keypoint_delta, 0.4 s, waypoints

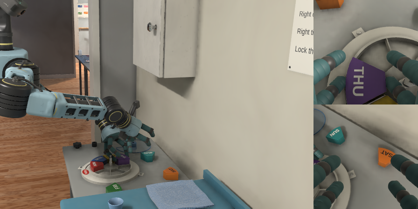R -44 448 1213, 42 64 64, 84 0 -55, 58, tips 19 -37 131, 19 37 131, -19 37 131, -19 -37 131. L -129 577 1349, 53 68 -51, -70 0 -71, 47, tips 19 32 131, 19 -31 131, -19 -32 131, -19 32 131. Base. Camera 1490, 1 26 97, 100 -3 0

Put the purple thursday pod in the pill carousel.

R500500500496500503504500498t500500500i500500500m500499500r500500500 L500508500496500496503500503t500500500i500500500m500503500r500495499 B500500500
